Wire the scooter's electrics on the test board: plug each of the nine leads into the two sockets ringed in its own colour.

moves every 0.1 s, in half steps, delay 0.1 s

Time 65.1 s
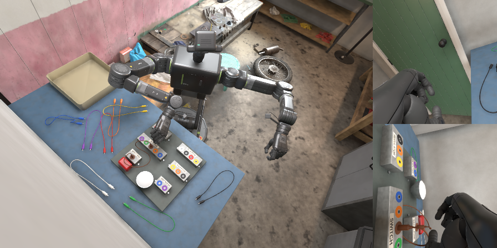C557 R488740375435572475509474404011t517529607i517565608m507544575r490540566l478539560e443692435 L633728351473591467515537592010t517471606i518435608m506457574r490460566l478461560e679720457

R438480503487526477500
R432490502487526477500
R428492501485528477500e462514534
R426496502485528477500e464514535
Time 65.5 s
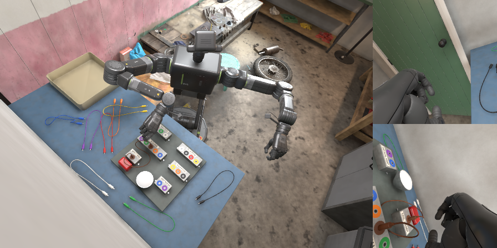C557 R476735375444581480484466407011t517529607i517565608m507544575r490540566l478539560e435695441 L633728351473591468515537592010t517471606i518435608m506457574r490460566l478461560e679720456

R426500504485528477500
R426506504487526477500
R426512504487526477500
R428516503487528477500
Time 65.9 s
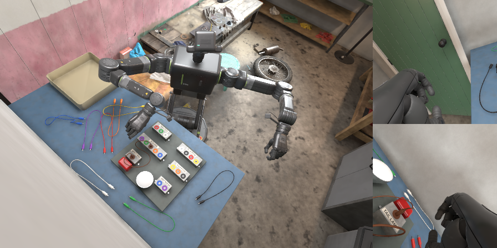C557 R461736375455588482460462417011t517529607i517565608m507544575r490540566l478539560e426699449 L633728351473591467515537592010t517471606i518435608m506457574r490460566l478461560e679720456

R430518503485528477500e472522535
R431520505485526477500
R429522505487528477500
R431526505487528477500
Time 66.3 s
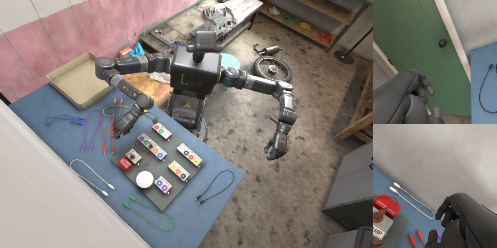C557 R447740375467593481438464431011t517529607i517565608m507544575r490540566l478539560e420705457 L633728351473591467515537592010t517471606i518435608m506457574r490460566l478461560e679720457

R431526505487528477500
R431526505485526477500
R433524504485526477500e484518531
R433526506487526477500e487516528
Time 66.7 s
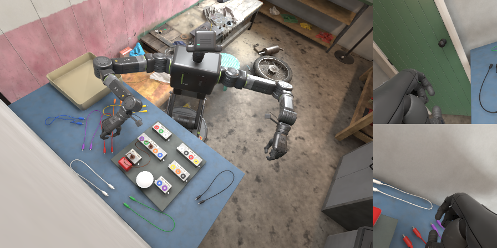C557 R432746375480595477420471448011t517529607i517565608m507544575r490540566l478539560e415711464 L633728351474591468515537592010t517471606i518435608m506457574r490460566l478461560e679720456

R433526504487528477500e489516526
R433526504485528477500e489514528
R435530506485528477500
R440530506487526477500
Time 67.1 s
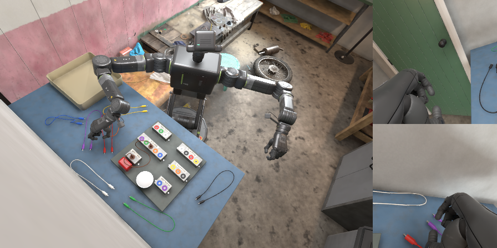C557 R419752375491595471407482468011t517529607i517565608m507544575r490540566l478539560e413714469 L633728351474591467515537592010t517471606i518435608m506457574r490460566l478461560e679720457

R450534506488524478500
R466534503489522482500
R478532504492518486500
R488524503495512491500
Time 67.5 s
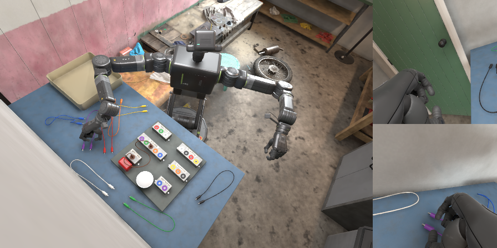C557 R408760375501593464401496487011t517529607i517565608m507544575r490540566l478539560e411717473 L633728351474591468515537592010t517471606i518435608m506457574r490460566l478461560e679720457

R495516504496506495500
R499506502
hold
hold
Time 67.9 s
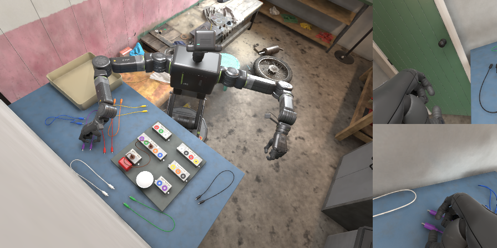C557 R407764376503592461400500493011t517529607i517565608m507544575r490540566l478539560e411719473 L633728351474591468515537592010t517471606i518435608m506457574r490460566l478461560e679720457

hold
hold
R502498501
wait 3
R487514497
